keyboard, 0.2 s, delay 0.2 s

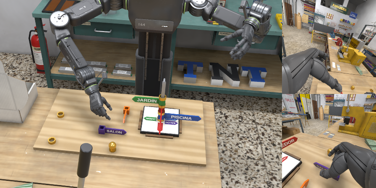R -113 1028 1102, 60 80 -4, -5 -1 -100, 32, tips 12 8 105, 12 70 106, 6 37 62, -8 34 55, -18 33 49. L 344 658 1084, -82 55 -15, -18 0 98, 81, tips 13 10 103, 18 -89 104, 3 -89 105, -11 -90 102, -24 -88 86. Base. Camera 1154, 2 64 77, 100 -3 0

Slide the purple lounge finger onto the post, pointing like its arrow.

R> a9 f12 s2 e1 j1
